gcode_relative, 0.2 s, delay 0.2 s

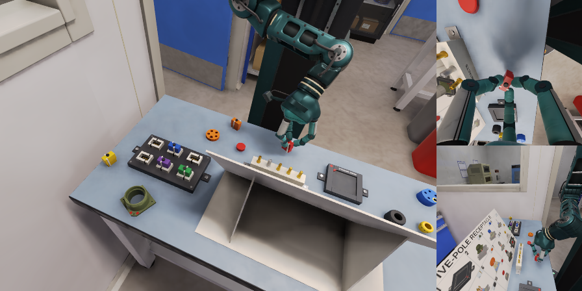R 180 64 58, 9 10 -99, -81 58 -1, 15, tips 0 -20 152, 11 6 150, -13 8 151. Base. Camera 678 10 547, -60 -20 -77, -40 91 7

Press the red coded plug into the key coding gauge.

G91 G1 X28.6 Y0.5 Z17.5 A8.7 B-6.8 C-17.4 S0.6
M100 (thumb) 0.0 4.4 -2.4
M100 (index) -3.3 -2.9 -2.4
M100 (middle) 3.4 -2.5 -2.5
